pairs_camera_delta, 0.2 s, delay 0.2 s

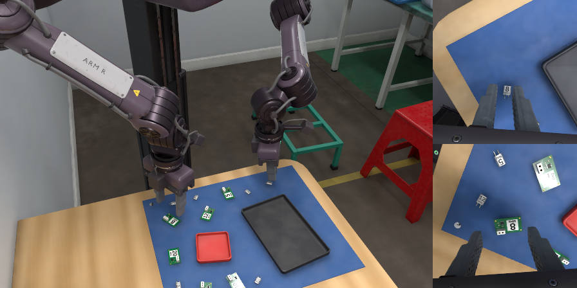R -107 138 877, -3 80 60, 78 40 -49, 54. L 145 74 978, 14 77 62, -22 64 -74, 18. Base. Camera 715, 0 -78 -63

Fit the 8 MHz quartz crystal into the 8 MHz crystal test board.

R: position x=+6 y=-5 z=+5 | L: position x=+5 y=-4 z=+5 | base forward=-1 left=-6 turn_left=+0.0
